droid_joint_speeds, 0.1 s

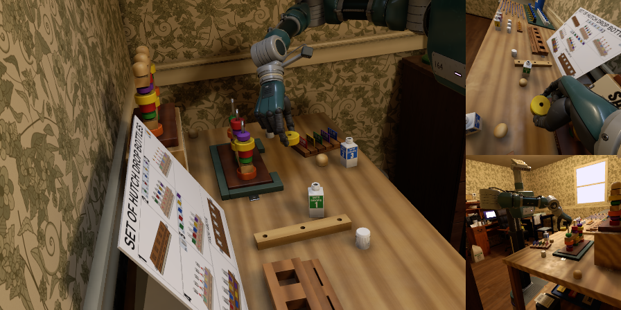R joints 92 51 -100 107 111 -45 -8, 476 -39 108, -26 17 -95, 51 86 1, 27, tips 14 17 124, 15 74 125, 6 44 65, -9 40 58, -21 41 53. Torso joints 696. Base. Camera 712 920 572, -9 -89 -45, -98 15 -10

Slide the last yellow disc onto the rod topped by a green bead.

[0.23, 0.31, 0.22, -0.24, 0.19, -0.37, 0.14, 0.87, 0.000, 0.000, 0.000, 0.000, 0.000, 0.000, 0.000, 0.000, 0.000, 0.000, 0.000, 0.000, -0.003, 0.008, -0.010, 0.000, 0.000, 0.000, 0.00]
